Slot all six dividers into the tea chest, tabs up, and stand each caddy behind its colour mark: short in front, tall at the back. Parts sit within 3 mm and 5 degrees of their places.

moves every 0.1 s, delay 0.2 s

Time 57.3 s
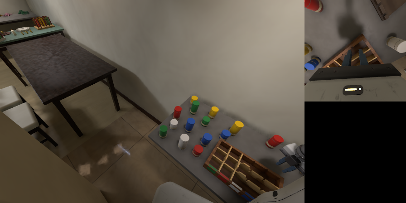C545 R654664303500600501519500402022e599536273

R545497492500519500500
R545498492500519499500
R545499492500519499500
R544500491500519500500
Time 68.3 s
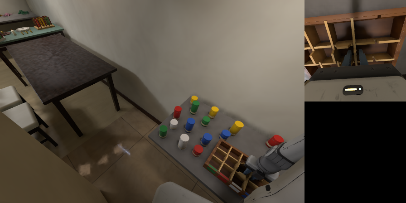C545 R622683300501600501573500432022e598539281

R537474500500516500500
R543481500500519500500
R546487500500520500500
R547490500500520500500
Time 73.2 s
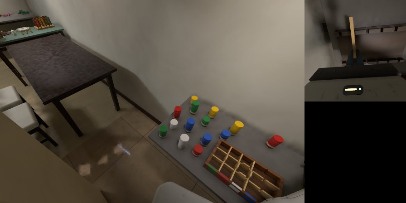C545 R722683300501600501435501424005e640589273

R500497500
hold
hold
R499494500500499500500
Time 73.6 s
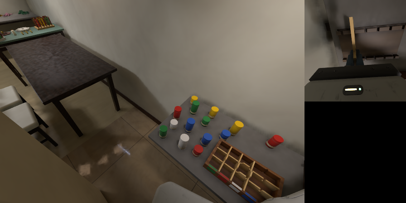C545 R722679300501600500435501424005e639586273

R495487499500498500500
R485481498501493500500
R475479498502488500500
R467480497502484500500
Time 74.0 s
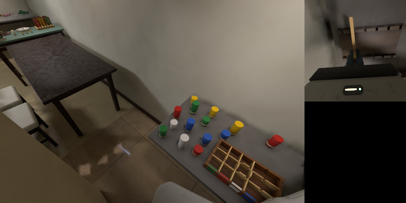C545 R720676299501600501437501422005e638584272

R462484496502481500500
R460489496502480501500
R459492496502480501500
R460494496502480501500
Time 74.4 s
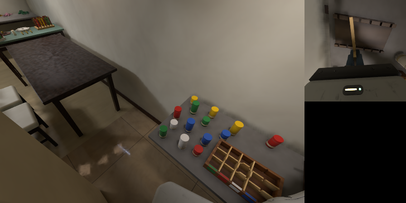C545 R706668298501600504458504409005e630566270

R460495496503480501500
R460496496503480501500
R460497496503481500500
R459497496502481500500
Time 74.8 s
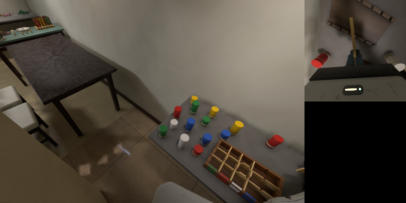C545 R690666296499600507486507401005e621553268

R459498496502480501500
R460499496502480501500
R460500496503480501500
R459500496503480500500
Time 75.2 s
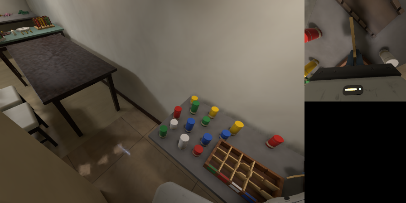C545 R673665295496599510514510402005e613544266

R459501496502480500500
R460503496502480501500
R460505496502480501500
R460508495502480501500
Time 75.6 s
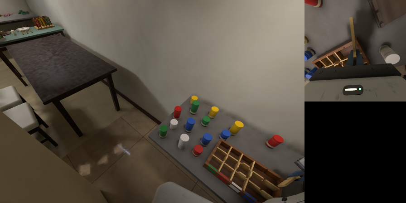C545 R656666293493599512542514410005e605537265

R460511495502481500500
R465518496502483500500
R472523497502487501500
R484522498501492501500
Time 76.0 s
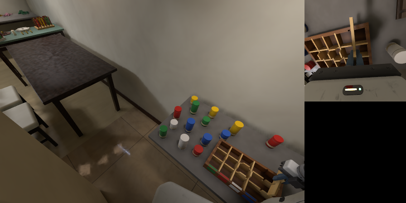C545 R639670291489599512565516426005e600534265

R494517499
R499510500
R500505500
hold
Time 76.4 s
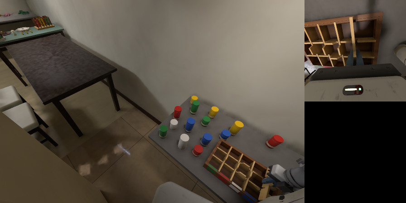C545 R633678290487598512572518433005e603537267

hold
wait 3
R500502500
R501505500
R501505500
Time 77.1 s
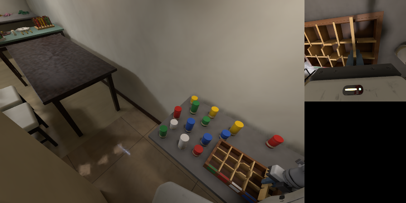C545 R633679290488598512572518433005e604537267

R501503499
R501502498
R502503498500500499500
R502504498497500497500
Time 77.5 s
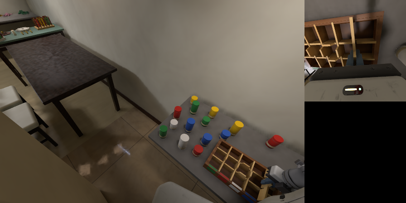C545 R634681290487598513572518433005e605538268

R500505499494500494500
R500505500492500491500
R500505500492500491500
R500503501495500494500
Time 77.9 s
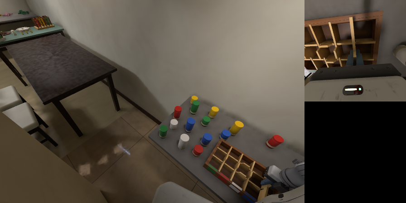C545 R634682290493600507573510432005e605539269

R500501501
hold
hold
R500504500
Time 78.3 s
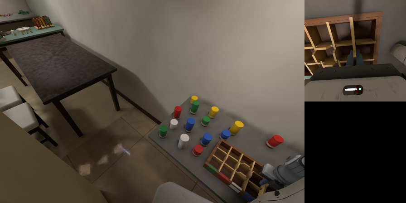C545 R634683290501600501573500432005e603538273

R500508501
R500513501
R500514500
R500513500
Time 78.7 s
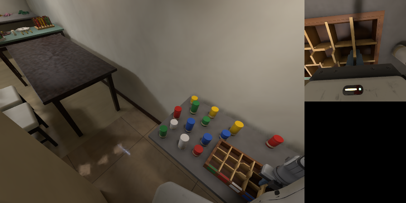C545 R634686290500600501573500432005e604540274

R500510500
R500505500
R500503500500500500517
hold
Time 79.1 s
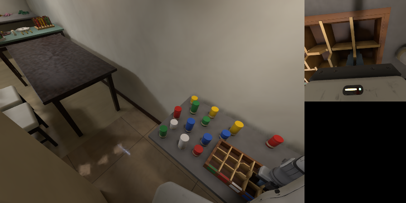C545 R634691290500600501573500432005e608543276

hold
hold
hold
hold
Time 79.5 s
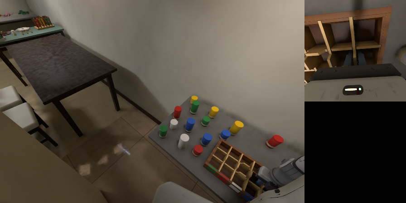C545 R634691290500600501573500432019e608544276

hold
hold
R500494500
R500487500
R500475500
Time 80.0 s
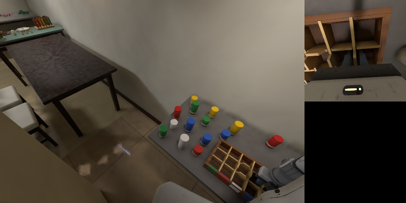C545 R634691290500600501573500432022e608544276

R499466502500499500500
R497464510500496500500
R495467521500492500500
R493474535500486500500
